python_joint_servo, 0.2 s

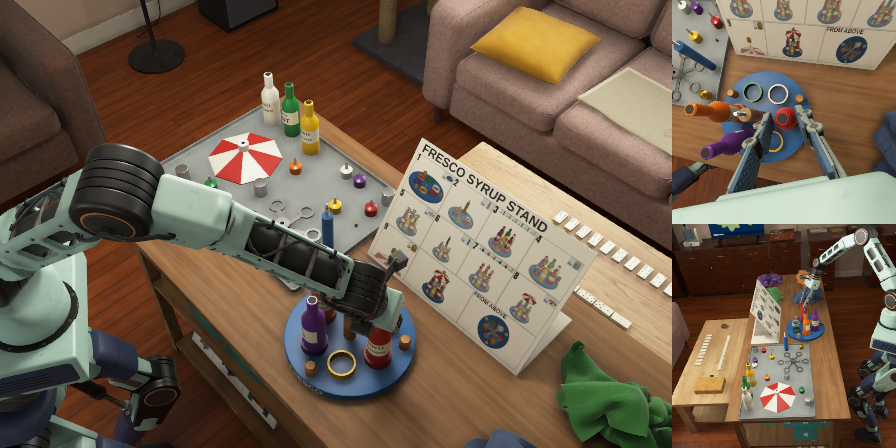R joints 34 44 18 90 18 41 -87, 613 -114 171, 26 34 -90, 79 -62 0, 39. Torso joints 363. Base. Camera 376 -715 1184, 16 63 -76, 97 -26 -1
arm.servo_j([0.602, 0.773, 0.309, 1.571, 0.319, 0.723, -1.523])
arm.gripper.move(0.039)
torso.move(0.363)
base.move(0.000, 0.000, 0.000)

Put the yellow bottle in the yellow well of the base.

arm.servo_j([0.602, 0.732, 0.309, 1.564, 0.316, 0.767, -1.501])
